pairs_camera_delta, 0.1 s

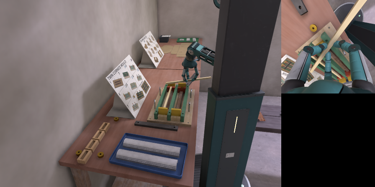R 329 -99 1365, 7 88 47, 12 46 -88, 23, tips 0 -11 153, 21 12 152, -21 12 152. Base. Camera 701, -8 -88 -47

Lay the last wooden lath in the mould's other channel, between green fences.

position x=-7 y=+4 z=-12 rotation rx=-0.4 ry=-5.0 rz=-2.7 grip=-15 thumb thumb_x=+0 thumb_y=+17 thumb_z=-9 index index_x=-8 index_y=-5 index_z=-4 middle middle_x=+9 middle_y=-5 middle_z=-4 | base forward=+0 left=+0 turn_left=+0.0
